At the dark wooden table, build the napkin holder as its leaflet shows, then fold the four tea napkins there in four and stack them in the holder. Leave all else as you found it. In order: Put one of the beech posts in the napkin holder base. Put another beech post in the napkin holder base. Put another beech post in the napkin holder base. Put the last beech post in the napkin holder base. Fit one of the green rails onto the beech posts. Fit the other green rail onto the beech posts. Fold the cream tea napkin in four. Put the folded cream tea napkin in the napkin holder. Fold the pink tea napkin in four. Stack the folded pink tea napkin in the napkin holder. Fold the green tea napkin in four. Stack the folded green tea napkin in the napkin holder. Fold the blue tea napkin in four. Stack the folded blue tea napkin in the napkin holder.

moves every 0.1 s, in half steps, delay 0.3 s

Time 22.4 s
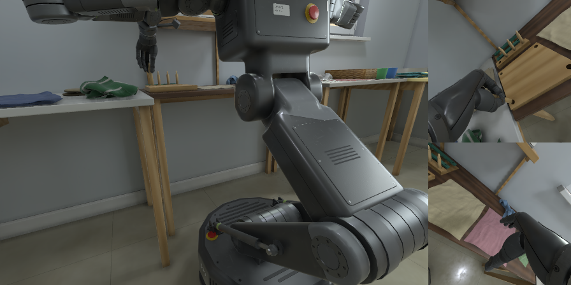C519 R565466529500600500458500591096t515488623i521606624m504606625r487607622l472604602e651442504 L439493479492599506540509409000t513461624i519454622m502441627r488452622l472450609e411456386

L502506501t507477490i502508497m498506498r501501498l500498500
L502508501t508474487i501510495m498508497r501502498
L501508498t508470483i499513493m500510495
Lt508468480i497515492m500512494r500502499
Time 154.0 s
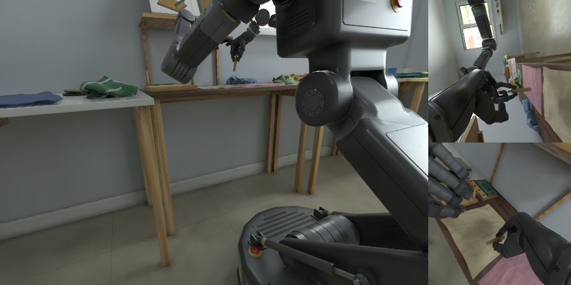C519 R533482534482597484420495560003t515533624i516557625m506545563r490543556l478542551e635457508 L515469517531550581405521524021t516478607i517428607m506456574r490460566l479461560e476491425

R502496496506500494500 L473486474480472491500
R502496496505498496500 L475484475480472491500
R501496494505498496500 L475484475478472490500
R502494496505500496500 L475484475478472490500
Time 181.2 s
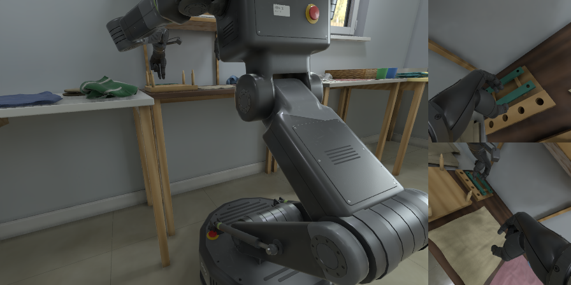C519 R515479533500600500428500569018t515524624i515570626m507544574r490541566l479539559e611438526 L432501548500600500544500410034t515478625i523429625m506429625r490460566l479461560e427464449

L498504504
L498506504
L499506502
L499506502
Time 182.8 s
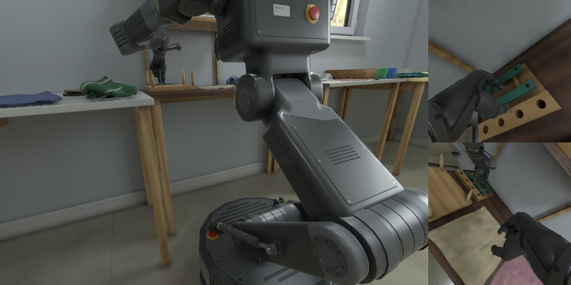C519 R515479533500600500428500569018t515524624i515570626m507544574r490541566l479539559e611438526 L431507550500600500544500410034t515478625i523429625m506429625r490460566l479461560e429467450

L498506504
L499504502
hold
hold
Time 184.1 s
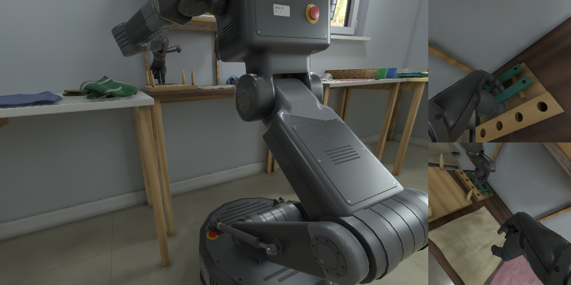C519 R515479533500600500428500569018t515524624i515570626m507544574r490541566l479539559e611438526 L430510552500600500544500410022t515471624i523435625m506435625r490460566l479461560e430468451

Lt501483495i499507498m499506497r500500497l501500497
Lt502480493i499509497m499508496r500500497
Lt501482494i499510497r500500497l501499497
Lt502482494i499511496m500510496r500500497
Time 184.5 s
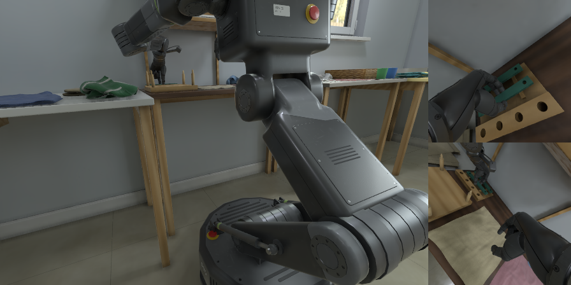C519 R515479533500600500428500569018t515524624i515570626m507544574r490541566l479539559e611438526 L430509552500600500544500410018t515470624i523437625m507437625r490460565l479461559e430468451

Lr500500497l500500498
Li498510497r500500497l500500498
hold
L501494498t502481494r500499497l500499498
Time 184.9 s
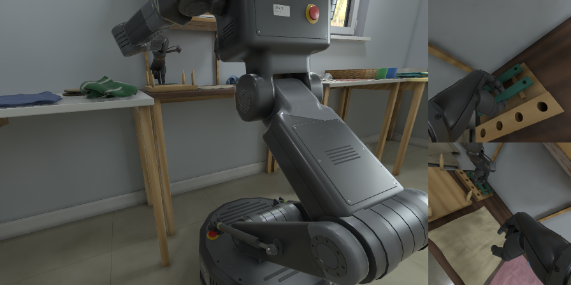C519 R515479533500600500428500569018t515524624i515570626m507544574r490541566l479539559e611438526 L430510552500600500544500410017t515469624i524438625m506438625r490460561l479460555e430468451

L501482498
L502466496
L506446489m499509497r500499499l500499498e492472498
L511434479500502500500
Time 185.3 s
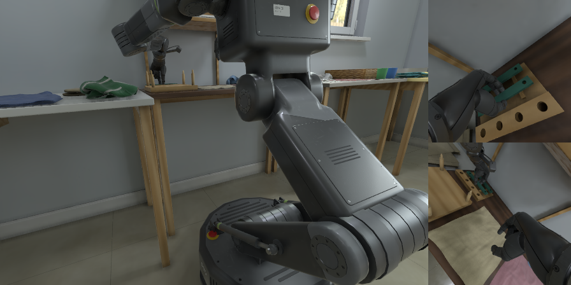C519 R515479533500600500428500569018t515524624i515570626m507544574r490541566l479539559e611438526 L430509552500600500544500410017t515469624i523437625m507438625r490460558l478460553e430468451

L517432464500504500500
L523442453500508500500r500499499
L527448446500508500500
L530450446500510500500
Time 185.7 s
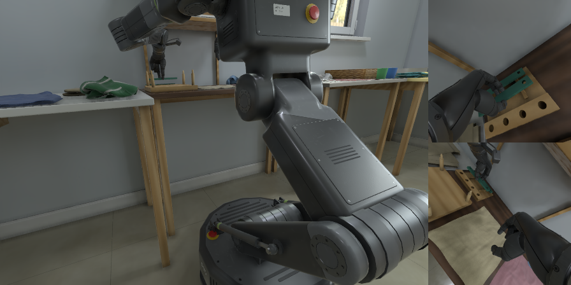C519 R515479533500600500428500569018t515524624i515570626m507544574r490541566l479539559e611438526 L431499549500600500544500410017t515469624i523437625m506438625r490459557l478458551e428463450

L533456447498512499500
L535464453498518499500
L532478463500526500500
L528486470500534500500
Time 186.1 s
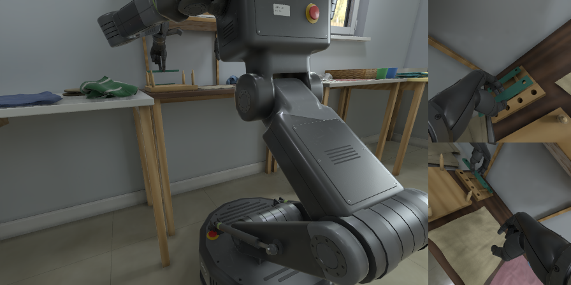C519 R515479533500600500428500569018t515524624i515570626m507544574r490541566l479539559e612438526 L436490540500600501539501408017t515469624i523437625m506438625r490458556l478458551e423461444

L527492476500538500500e488496480
L527494476498540499500
L529496477500540500500
L530496475500540500500
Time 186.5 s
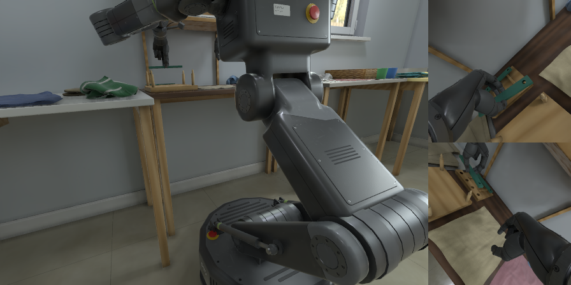C519 R515479533500600500428500569018t515524624i515570626m507544574r490541566l479539559e611438526 L442486533500600500521501402017t515469624i523437625m506438625r490458556l478458551e420460438

L530496475500538500500
L530496475500538500500
L531496476500538500500
L531496476500540500500
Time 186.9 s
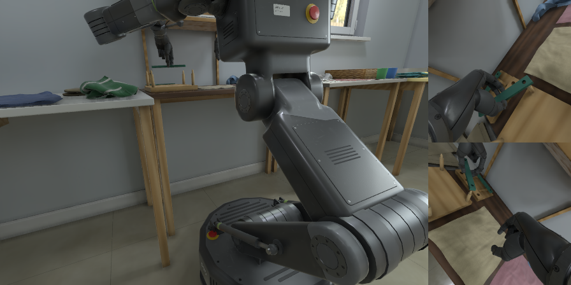C519 R515479533500600500428500569018t515524624i515570626m507544574r490541566l479539559e611438526 L447486529499600500495500400017t515469624i523437625m506438625r490458556l478458551e418460435

L531498476498538499500
L530498475498540499500
L529496477500538500500
L528496479501538498500
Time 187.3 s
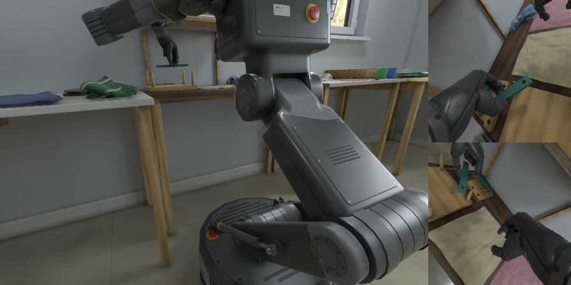C519 R515479533500600500428500569018t515524624i515570626m507544574r490541566l479539559e611438526 L453485524499600501470500405017t515469624i523437625m506438625r490458556l478458551e418461433

L526496482500538500500
L526498482498540499500
L533498481500540500500
L538500480500538500500e505500512
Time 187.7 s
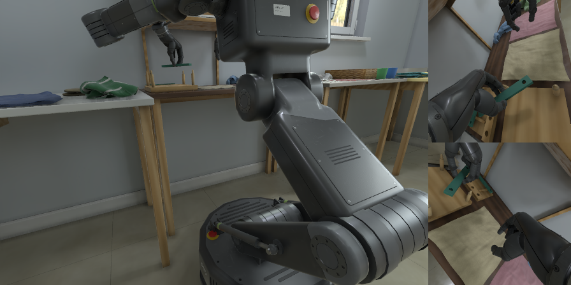C519 R515479533500600500428500569018t515524624i515570626m507544574r490541566l479539559e611438526 L458485520500600500447500415017t515469624i523437625m506438625r490458556l478458551e418462432

L542500482500538500500
L538498484500538500500
L536500488500540500500
L531502489500536500500
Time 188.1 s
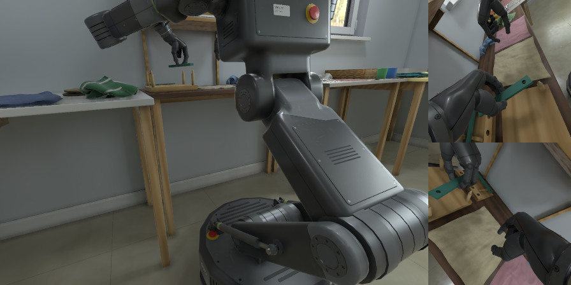C519 R515479533500600500428500569018t515524624i515570626m507544574r490541566l479539559e611438526 L464486517500600500427500431017t515469624i523437625m506438625r490458556l478458551e419463434

L523512492498524499500
L515518494498512499500
L506516497
R501498498 L504506497
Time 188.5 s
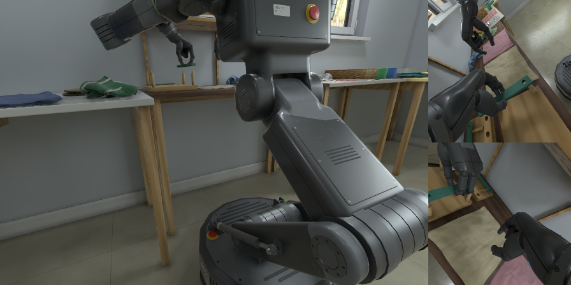C519 R515479533500600500428500569018t515524624i515570626m507544574r490541566l479539559e611438526 L470486515500600500413500451017t515469624i523437625m506438625r490458556l478458551e421464438

hold
hold
hold
L501498498502502501500
L499500497502504501500
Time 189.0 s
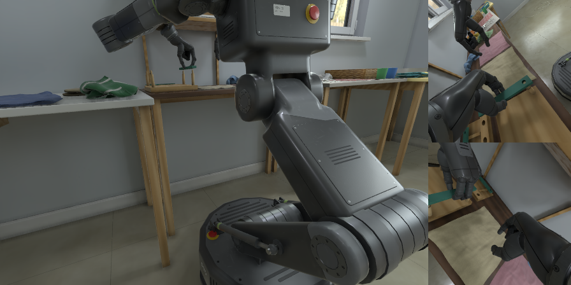C519 R515479533500600500428500569018t515524624i515570626m507544574r490541566l479539559e611438526 L472489515500600500411500454017t515469624i523437625m506438625r490458556l478458551e421465439

hold
L499502497500504500500
Lt501482494m500509496r499499500
hold
hold
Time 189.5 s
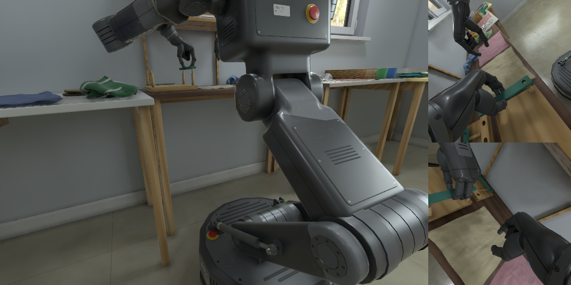C519 R515479533500600500428500569018t515524624i515570626m507544574r490541566l479539559e611438526 L471489514500600500410500456017t515469624i523437625m506438625r490458556l478458551e421465439

hold
L501500498
L501502498
L501506498
L501506498
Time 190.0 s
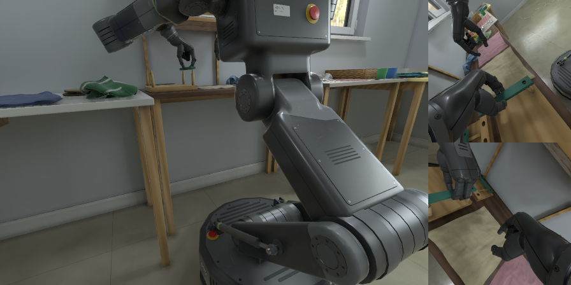C519 R515479533500600500428500569018t515524624i515570626m507544574r490541566l479539559e611438526 L471490514500600500410500457017t515469624i523438625m507438625r490457556l478458551e421466439

L501506498
L501506498
L501508498
L501508498
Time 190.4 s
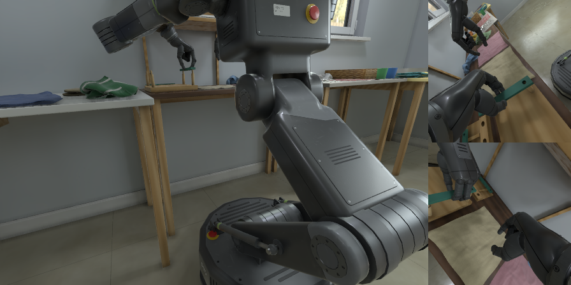C519 R515479533500600500428500569018t515524624i515570626m507544574r490541566l479539559e611438526 L471491514500600500410500457017t515469624i523438625m507438625r490457556l478458551e421466439

L501496498
hold
L501490498
hold
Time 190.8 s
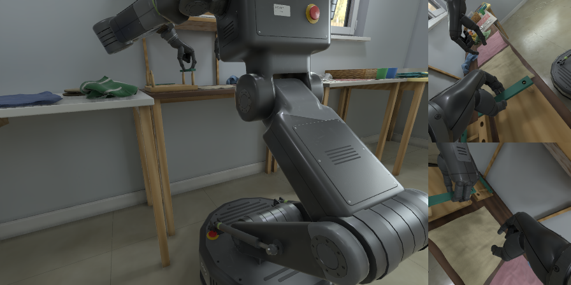C519 R515479533500600500428500569018t515524624i515570626m507544574r490541566l479539559e611438526 L472492514500600500410500457017t515469624i523438625m507438625r490457556l478458551e422467438

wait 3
L499496497
L501494498
L503492499
L505494498
